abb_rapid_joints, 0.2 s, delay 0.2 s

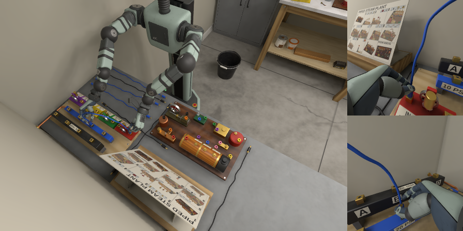R joints 104 -7 31 49 26 11 50, 772 -29 129, 56 54 -62, 70 -71 1, 11, tips 12 23 104, 13 56 105, 6 37 62, -9 34 56. L joints 108 27 41 91 24 41 35, 678 180 82, 61 -47 -63, -63 -78 -2, 0, tips 17 -33 105, 13 -46 106, 6 -37 53, -9 -36 47. Torso joints 735. Base. Camera 897 677 994, -40 -32 -86, -57 82 -5
T_ROB_R: MoveAbsJ [103.8,-7.1,31.0,48.8,25.6,10.8,49.6], vmax, fine, tool0;
T_ROB_R: g_MoveTo 11.1;
T_ROB_R: Set_thumb [12.2,22.8,104.2];
T_ROB_R: Set_index [12.6,56.4,105.1];
T_ROB_R: Set_middle [5.5,36.7,62.0];
T_ROB_R: Set_ring [-8.6,33.7,55.6];
T_ROB_L: MoveAbsJ [107.6,27.1,41.4,90.8,24.4,41.0,34.8], vmax, fine, tool0;
T_ROB_L: g_MoveTo 0.0;
T_ROB_L: Set_thumb [17.0,-33.3,105.0];
T_ROB_L: Set_index [13.4,-46.4,106.0];
T_ROB_L: Set_middle [5.5,-37.2,53.0];
T_ROB_L: Set_ring [-8.7,-35.8,47.3];
Set_torso [735.5];
Set_base [0.0,0.0,0.0];

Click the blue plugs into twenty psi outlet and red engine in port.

T_ROB_R: MoveAbsJ [103.9,-7.1,31.0,49.1,25.7,10.9,49.7], vmax, fine, tool0;
T_ROB_R: g_MoveTo 13.2;
T_ROB_R: Set_thumb [12.2,21.1,104.2];
T_ROB_R: Set_index [12.6,57.2,105.1];
T_ROB_R: Set_middle [5.5,36.8,61.8];
T_ROB_R: Set_ring [-8.6,33.8,55.0];
T_ROB_L: MoveAbsJ [107.5,27.0,41.5,90.7,24.4,40.9,34.8], vmax, fine, tool0;
T_ROB_L: g_MoveTo 14.8;
T_ROB_L: Set_thumb [12.4,-19.4,104.4];
T_ROB_L: Set_index [12.7,-59.3,105.3];
T_ROB_L: Set_middle [5.5,-36.2,58.6];
T_ROB_L: Set_ring [-8.7,-33.5,55.8];
Set_base [-0.1,0.2,0.0];
